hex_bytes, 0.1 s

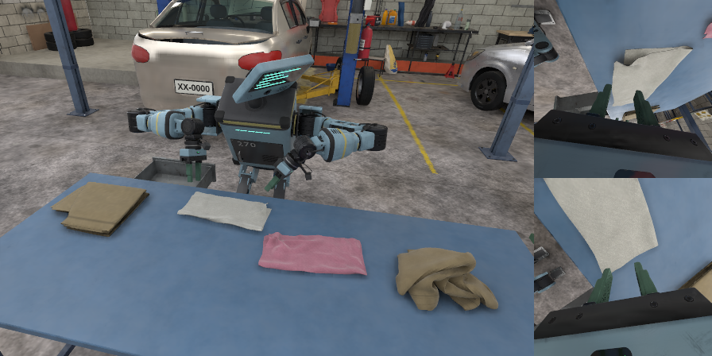R -282 681 1131, 2 92 -40, -47 -35 -81, 40. L 26 678 1074, -60 80 -7, -34 -33 -88, 40. Base. Camera 1588, 1 51 86, 100 -2 0

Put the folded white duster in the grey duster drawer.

8358537E58837B38BB97B7EB7F57CA85586F8BC952800800800
